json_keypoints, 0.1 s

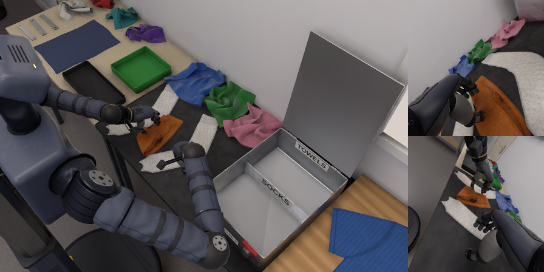R 423 -112 904, 0 0 -100, 36 93 0, 53, tips 15 13 124, 21 81 125, 4 81 125, -12 81 122, -27 82 109. L 463 128 869, 17 0 -98, -98 2 -17, 42, tips 15 -18 124, 21 -75 126, 4 -75 125, -12 -76 122, -28 -78 109. Base. Camera -26 -738 2062, 41 46 -79, 73 -68 -1
{"right": {"points": [422.0, -111.6, 1023.7, 409.4, -145.5, 903.7, 435.7, -77.9, 903.8], "thumb": [15.1, 13.0, 124.3], "index": [21.3, 80.6, 125.1], "middle": [4.2, 80.6, 124.9], "ring": [-12.4, 80.6, 121.8], "little": [-27.2, 82.4, 108.7]}, "left": {"points": [442.1, 128.2, 987.1, 432.8, 128.4, 863.5, 493.5, 127.3, 874.3], "thumb": [15.1, -18.4, 124.3], "index": [20.9, -74.9, 125.8], "middle": [4.0, -75.0, 125.3], "ring": [-12.2, -75.6, 121.8], "little": [-27.5, -77.7, 109.4]}, "base": [0.0, 0.0, 0.000]}

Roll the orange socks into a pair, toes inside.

{"right": {"points": [422.1, -111.6, 1023.6, 409.5, -145.5, 903.6, 435.7, -77.9, 903.6], "thumb": [15.2, 13.1, 124.3], "index": [21.3, 80.7, 125.1], "middle": [4.3, 79.9, 124.9], "ring": [-12.4, 81.0, 121.1], "little": [-27.1, 81.8, 109.2]}, "left": {"points": [457.4, 130.4, 975.4, 433.8, 129.7, 853.7, 495.6, 131.2, 857.5], "thumb": [15.1, -18.4, 124.2], "index": [20.9, -75.2, 126.0], "middle": [3.9, -74.4, 124.8], "ring": [-12.1, -75.7, 121.7], "little": [-27.5, -77.9, 109.4]}}
